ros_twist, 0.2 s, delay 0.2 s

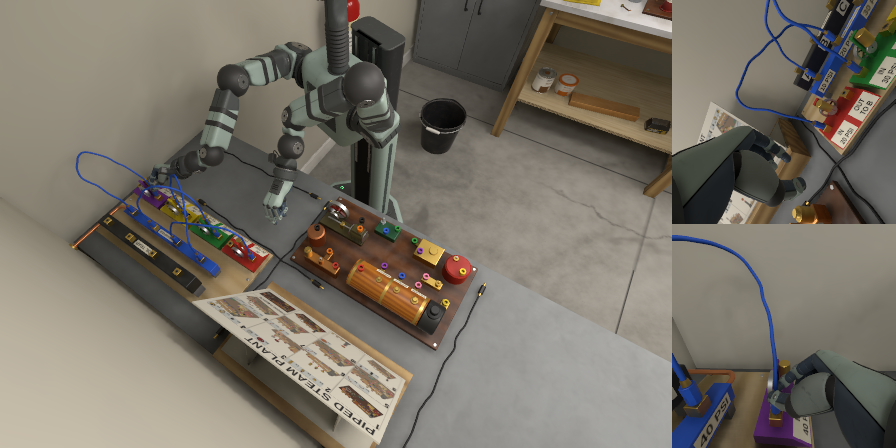R 700 -170 88, 79 1 -61, 2 -100 1, 0, tips 14 34 104, 14 48 105, 5 37 60, -8 34 53. L 461 235 153, 11 28 -95, -94 -29 -20, 14, tips 13 -21 104, 13 -58 105, 5 -36 62, -9 -34 56. Base. Camera 637 774 994, -29 -43 -86, -78 62 -5

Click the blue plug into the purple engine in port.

right_twist: {linear: {x: 0.000, y: 0.000, z: 0.000}, angular: {x: 0.00, y: 0.00, z: 0.00}}
right_gripper: {position: 0.000}
right_thumb: {thumb_x: 0.000, thumb_y: 0.000, thumb_z: 0.000}
right_index: {index_x: 0.000, index_y: 0.000, index_z: 0.000}
right_middle: {middle_x: 0.000, middle_y: 0.000, middle_z: -0.006}
right_ring: {ring_x: 0.000, ring_y: 0.000, ring_z: 0.000}
left_twist: {linear: {x: 0.002, y: 0.000, z: -0.001}, angular: {x: 0.00, y: 0.00, z: 0.00}}
left_gripper: {position: 0.014}
left_thumb: {thumb_x: 0.000, thumb_y: 0.000, thumb_z: 0.000}
left_index: {index_x: 0.000, index_y: 0.000, index_z: 0.000}
left_middle: {middle_x: 0.000, middle_y: 0.000, middle_z: 0.000}
left_ring: {ring_x: 0.000, ring_y: 0.000, ring_z: 0.000}
cmd_vel: {linear: {x: 0.000, y: 0.000}, angular: {z: 0.00}}
